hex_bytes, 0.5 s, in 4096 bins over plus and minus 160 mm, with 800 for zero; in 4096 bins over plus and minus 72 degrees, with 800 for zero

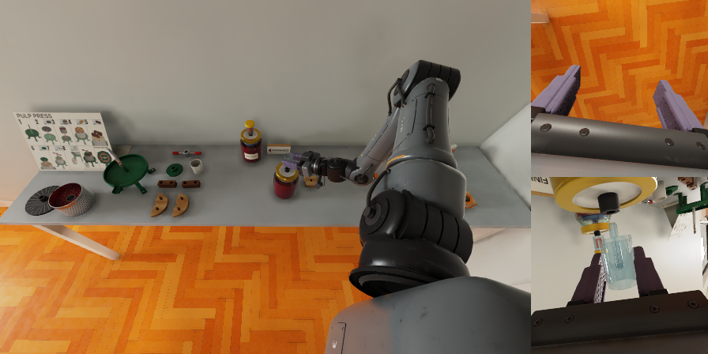R 95 635 553, -74 38 56, -60 0 -80, 37. L -503 723 -239, -7 99 13, 30 -10 95, 94. Base. Head -68 54. Camera 873, 0 81 59, 100 0 0

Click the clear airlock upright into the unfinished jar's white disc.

8A67FB84E80B7FE807B31800800800800800800000800800800800800
